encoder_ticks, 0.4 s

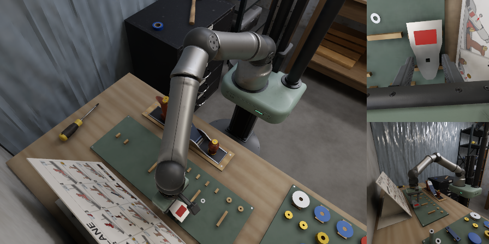R joints 16 58 43 72 -40 64 -60, 677 76 858, 0 0 -100, 100 0 0, 48. Torso joints 482. Base. Camera 846 237 1639, -46 -34 -82, -62 78 3
2230,2707,2532,2869,1597,2779,1364,48,482,0,0,2048

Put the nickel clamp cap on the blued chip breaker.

2231,2714,2532,2866,1599,2779,1360,45,482,0,0,2048
